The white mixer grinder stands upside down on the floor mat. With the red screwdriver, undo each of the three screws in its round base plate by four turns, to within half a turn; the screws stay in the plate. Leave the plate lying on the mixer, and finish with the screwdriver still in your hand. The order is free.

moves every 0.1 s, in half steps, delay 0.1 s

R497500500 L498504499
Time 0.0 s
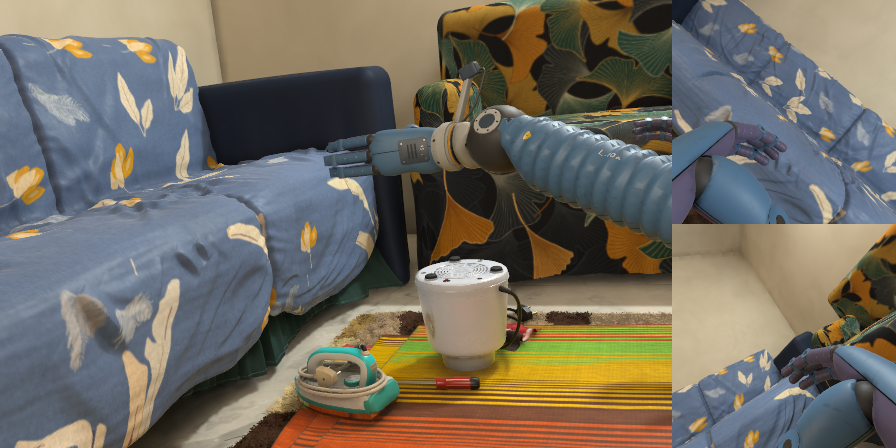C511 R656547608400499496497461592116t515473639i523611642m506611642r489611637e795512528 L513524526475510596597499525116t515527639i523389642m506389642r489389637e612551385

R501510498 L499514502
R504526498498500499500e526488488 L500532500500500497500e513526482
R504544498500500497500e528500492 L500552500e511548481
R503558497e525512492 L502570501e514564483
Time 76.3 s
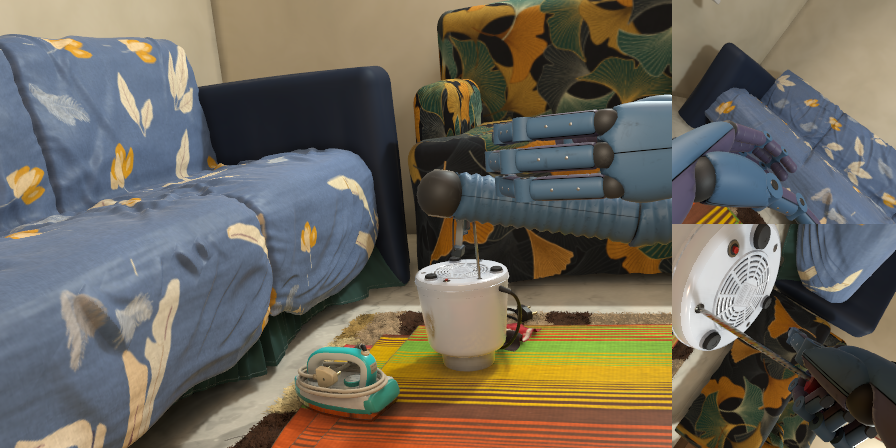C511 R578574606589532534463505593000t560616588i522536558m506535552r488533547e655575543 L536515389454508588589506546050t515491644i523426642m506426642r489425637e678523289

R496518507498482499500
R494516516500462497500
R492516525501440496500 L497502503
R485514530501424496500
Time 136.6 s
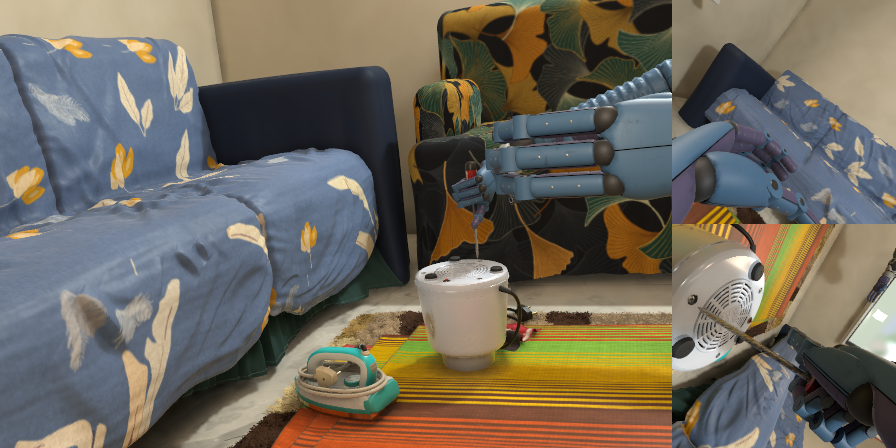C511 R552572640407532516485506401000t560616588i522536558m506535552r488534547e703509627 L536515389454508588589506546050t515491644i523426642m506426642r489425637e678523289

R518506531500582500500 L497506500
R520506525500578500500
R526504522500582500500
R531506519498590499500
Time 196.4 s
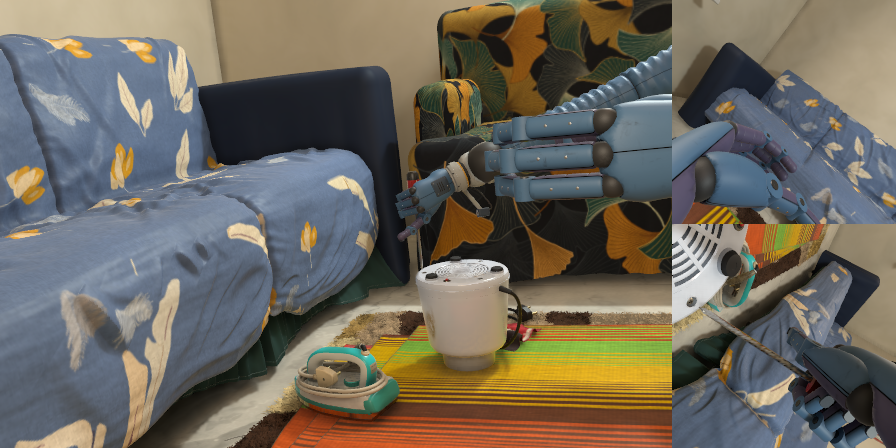C511 R523572636424533556442507419000t560616588i522537558m506535552r489533547e684514625 L536515389454508588589506546050t515491644i523426642m506426642r489425637e677523289

R518506516501550498500e560584449
R518504516503556500500e542584441
R526504512502572501500e519602419
R536508510502590501500e489614399
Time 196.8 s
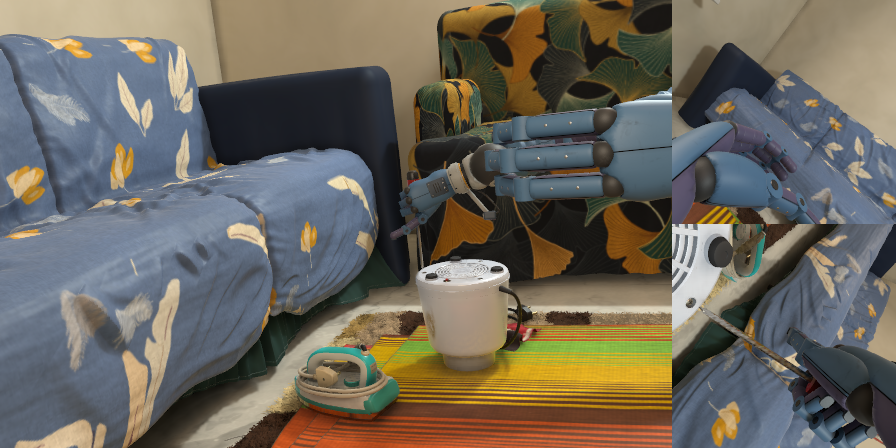C511 R528572640449533579417507444000t560616588i522537558m506535552r489533547e689533613 L536515389454508588589506546050t515491644i523426642m506426642r489425637e677523289

R540508505503602500500e453608389
R543504500503606500500e421586390
R542504488501610498500e397564393
R537504479501612498500e376538402
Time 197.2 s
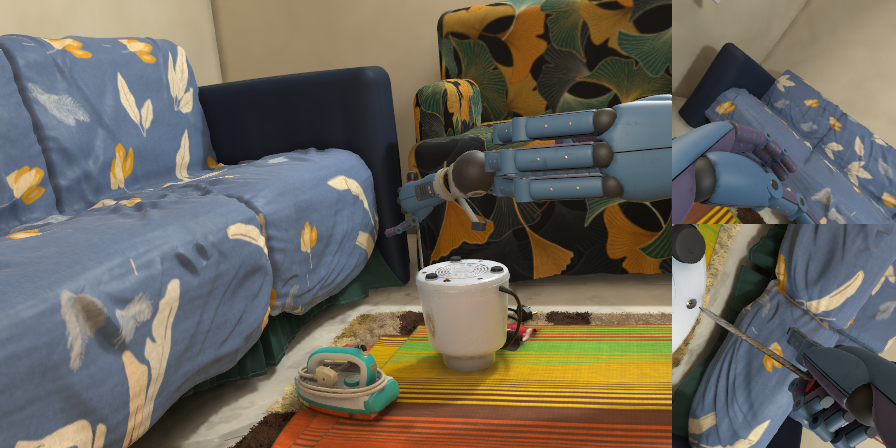C511 R540572642509533594401507507000t560616588i522537558m506535552r489533547e676556589 L536515389454508588589506546050t515491644i523426642m506426642r489425637e677523289

R530506468501612498500e363514411
R524504463503610500500 L499504502
R514504465501596498500e377486426
R505506470501574498500e405482442
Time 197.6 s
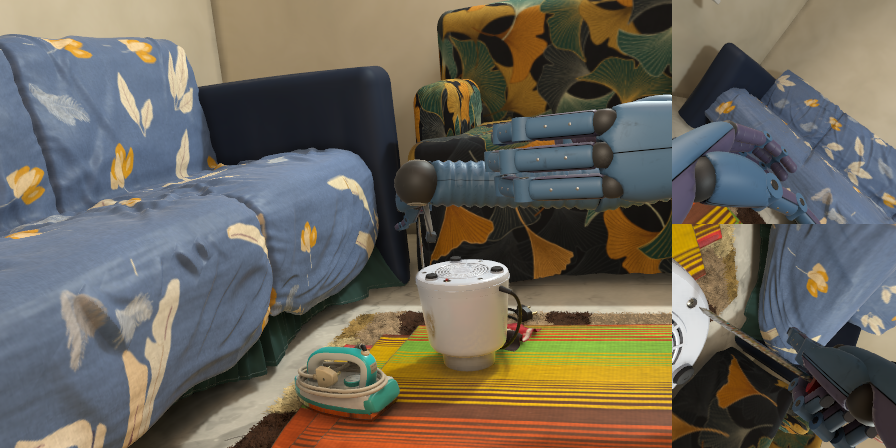C511 R551572635573533560435507575000t560616588i522537558m506535552r489533547e645560568 L536515389454508588589506546050t515491644i523426642m506426642r489425637e678523289

R500506482500544497500
R495502496500518500500
R496506502500506500500
hold
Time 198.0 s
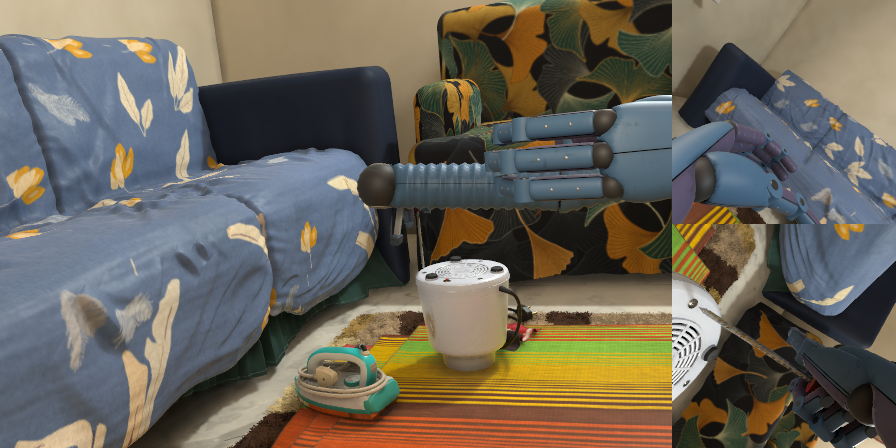C511 R553572629589533531465507593000t560616588i522537558m506535552r489533547e628556559 L536515389454508588589506546050t515491644i523426642m506426642r489425637e678523289

R495506503
R495510503 L499502502
R495518503
R496520505
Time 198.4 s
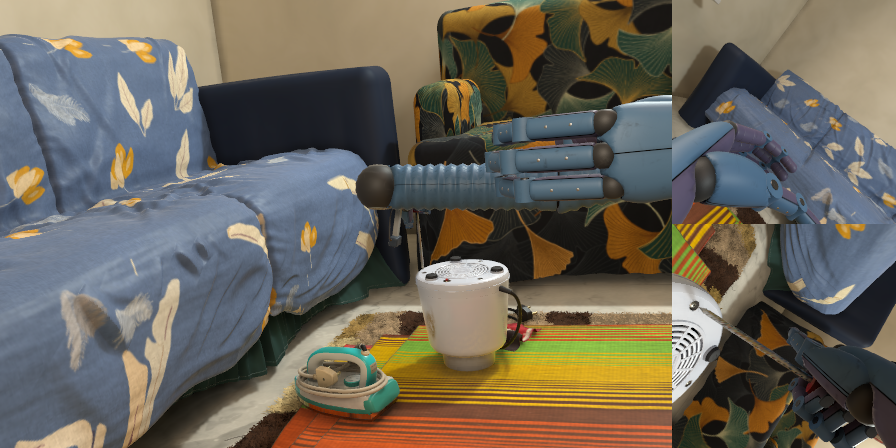C511 R553572628590533531466507594000t560616588i522537558m506535552r489533547e627556559 L536515389454508588589506546050t515491644i523426642m506426642r489425637e678523289

R496516505
R495516503
R495520503498498499500
R495520509498486499500 L497504503
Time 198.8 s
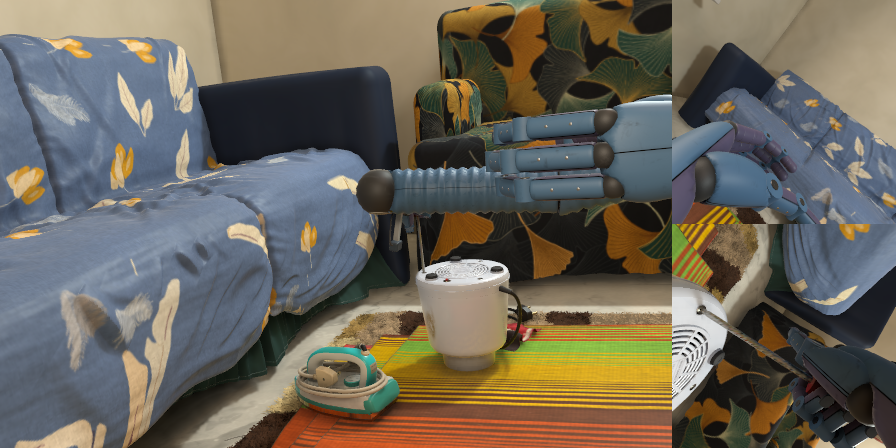C511 R553575628589533531466507594000t560616588i522537558m506535552r489533547e627556559 L536515389454508588589506546050t515491644i523426642m506426642r489425637e678522289

R494518516498468499500
R490518523500446497500
R488516529501430496500
R484516528502422494500
